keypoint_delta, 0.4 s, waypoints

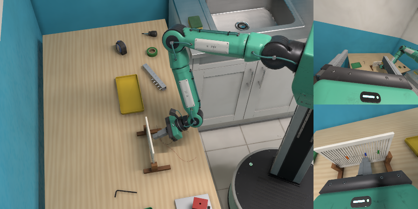R -30 1568 1024, -86 50 -14, -16 0 99, 0. L 488 1031 509, -97 7 24, 23 -7 97, 110. Camera 1655, -1 79 61, 100 2 0

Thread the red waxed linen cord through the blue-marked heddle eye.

R507500502499499499499499499 L500500500500500500500500500
